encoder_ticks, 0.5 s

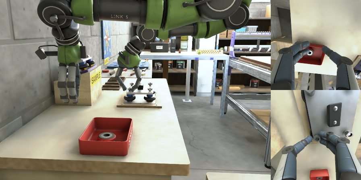R joints -28 12 75 -11 -48 -163, 553 8 70, 0 0 -100, -97 -26 0, 18, tips 0 -18 145, 12 17 146, -12 17 146. L joints 25 19 75 40 -94 90, 562 367 125, 0 0 -100, 38 -93 0, 32, tips 0 25 145, 12 -25 146, -12 -25 147. Torso joints 829. Base. Camera 176 871 291, 36 -90 -24, -93 -37 0
1735,2181,2901,1923,1506,194,18,0,-18,145,12,17,146,-12,17,146,2333,2259,2898,2507,974,3070,32,0,25,145,12,-25,146,-12,-25,147,829,0,0,2048

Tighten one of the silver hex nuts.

1729,2184,2896,1882,1497,260,4,0,-9,142,12,9,144,-12,8,144,2332,2260,2897,2507,975,3070,32,0,25,145,12,-25,146,-12,-25,146,829,0,0,2048
